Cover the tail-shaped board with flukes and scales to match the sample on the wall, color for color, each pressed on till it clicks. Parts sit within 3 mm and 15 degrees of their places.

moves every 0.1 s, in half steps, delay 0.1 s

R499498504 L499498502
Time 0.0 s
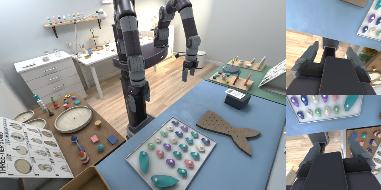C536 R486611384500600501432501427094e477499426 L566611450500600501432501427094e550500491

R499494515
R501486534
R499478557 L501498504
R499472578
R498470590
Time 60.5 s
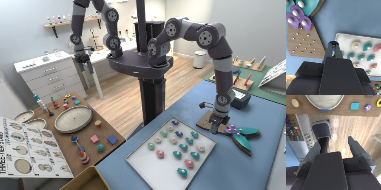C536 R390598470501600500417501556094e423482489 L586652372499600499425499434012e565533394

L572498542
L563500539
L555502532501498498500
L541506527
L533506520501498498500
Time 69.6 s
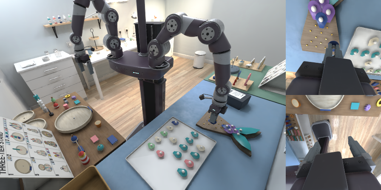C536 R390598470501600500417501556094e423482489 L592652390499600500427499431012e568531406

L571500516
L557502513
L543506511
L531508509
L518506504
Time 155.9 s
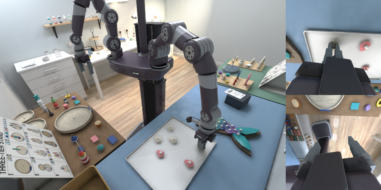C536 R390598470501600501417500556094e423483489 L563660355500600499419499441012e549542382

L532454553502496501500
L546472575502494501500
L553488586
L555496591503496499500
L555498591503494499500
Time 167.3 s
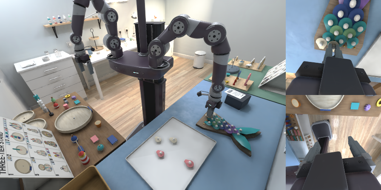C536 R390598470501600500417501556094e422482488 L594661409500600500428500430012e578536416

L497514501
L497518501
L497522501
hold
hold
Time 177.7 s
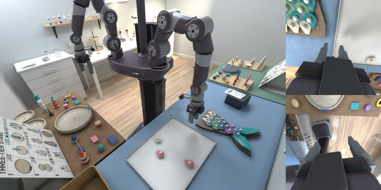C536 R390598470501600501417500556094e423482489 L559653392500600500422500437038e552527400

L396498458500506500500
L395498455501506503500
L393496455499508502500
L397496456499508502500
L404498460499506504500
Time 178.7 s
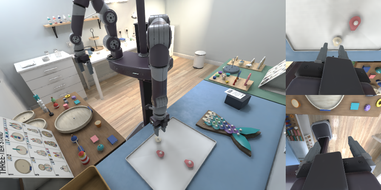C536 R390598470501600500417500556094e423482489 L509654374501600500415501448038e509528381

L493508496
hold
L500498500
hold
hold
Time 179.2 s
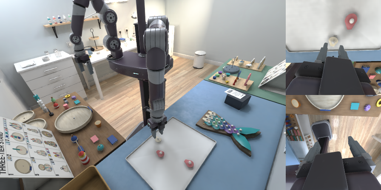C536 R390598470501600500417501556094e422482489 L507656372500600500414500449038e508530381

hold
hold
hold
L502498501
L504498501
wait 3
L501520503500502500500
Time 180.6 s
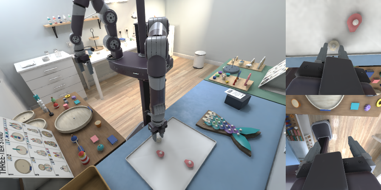C536 R390598470501600500417501556094e423482489 L507664372500600500413500450038e508538380

hold
L499498502500500500462
hold
hold
hold
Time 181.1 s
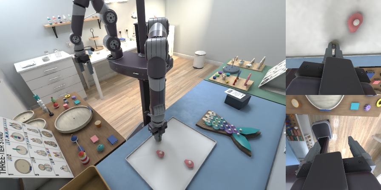C536 R390598470501600500417501556094e422482489 L507665372500600500413500450012e508538380

hold
hold
L502478501
L506456502500498500500
L526448511500496500500
L550450519500494500500
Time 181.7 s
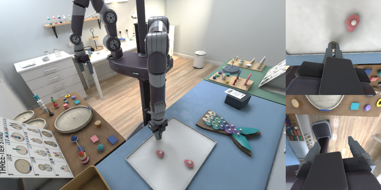C536 R390598470501600501417501556094e422482489 L508659372500600500414500449012e509534381

L578464527500492500500
L596484533501492498500
L605496538501492498500
L605500538501492498500
L605502540501492498500
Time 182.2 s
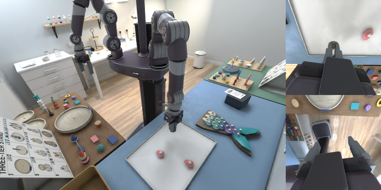C536 R390598470501600500417501556094e422482489 L531652379499600500418499443012e527526389

L604502542501492498500
L605502540499492497500
L603502540499492497500e583504529
Re504504501 L594504539501492498500e570506535
L589502537501492498500
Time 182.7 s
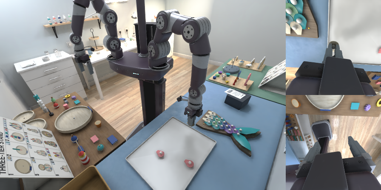C536 R390598470501600500417501556094e423482489 L559652388499600499422499438012e549527398

L580500532501492498500
L567502525501492498500
L553504518501494498500
L537506515501494498500
L524508510
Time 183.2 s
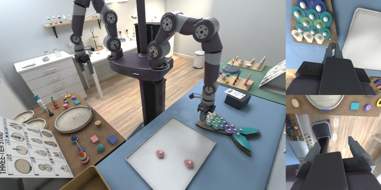C536 R390598470501600500417501556094e423482489 L578653394500600499426499433012e562529406

L513506505500498500500
L504504501500498500500
L499500502
hold
hold
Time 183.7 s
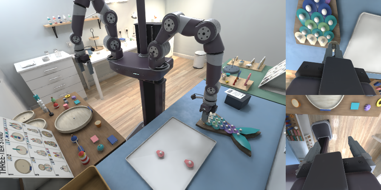C536 R390598470501600500417500556094e423482489 L580655395500600500428500431012e565531407

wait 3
L498498499
hold
L497498501
L497498501
hold
Re487490494
L499508502
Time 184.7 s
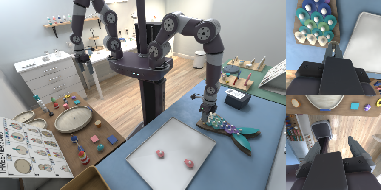C536 R390598470501600500417500556094e423482489 L580655395500600500428500431012e565531407

L499520504
L497524503
L499520502
L500516500
L499514502
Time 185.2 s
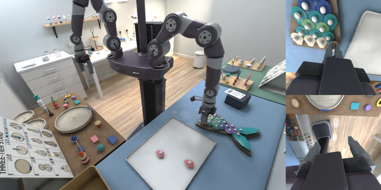C536 R390598470501600500417501556094e421481488 L580660395500600500428500431012e566535406

L499514502
L497516501
L496516501
L496520501502500501500
hold
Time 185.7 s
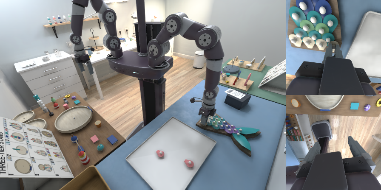C536 R390598471501600500417501556094e421481488 L580662395501600499428500431012e567537405

hold
hold
hold
L495508502
L495502502501500503512
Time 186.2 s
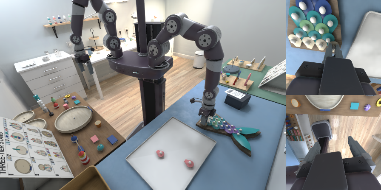C536 R390598471501600500417501556094e421481488 L580662395501600499428500431012e567538405

L495500502
hold
hold
L500494500
L500476500
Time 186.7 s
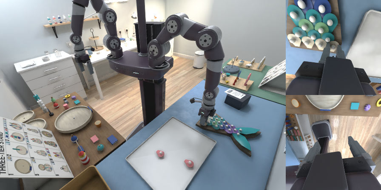C536 R390598470501600500417501556094e421481488 L580662395500600500428500431024e567538405

L499456504
L501436515
L503426533500500500536
L504428561
L507436585
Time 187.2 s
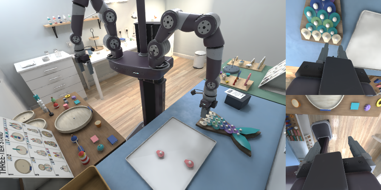C536 R390598470501600501417500556094e421481488 L581648400500600499428500431048e565525410

L510446599
L511456603
L509464596
L508468587
L506474574
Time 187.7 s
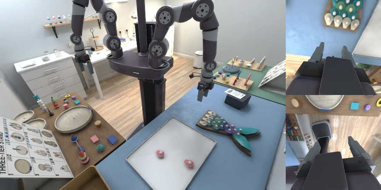C536 R390598470501600500417500556094e421481488 L583635425500600499428499431060e564512430

L505480559
L503486541
L501490528
L499494515
hold
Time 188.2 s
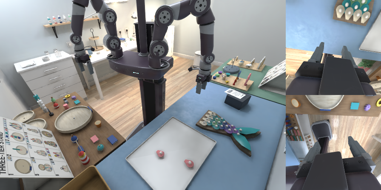C536 R390598470501600500417501556094e421481488 L584631437500600499428499431060e563508440

hold
hold
hold
hold
hold
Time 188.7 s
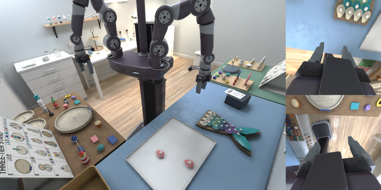C536 R390598470501600500417501556094e421481488 L584631438500600500428500431060e563508440

hold
hold
hold
hold
hold
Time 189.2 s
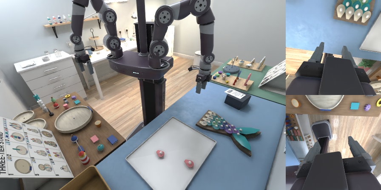C536 R390598470501600500417501556094e421481488 L584631438500600500428500431060e563508440

done
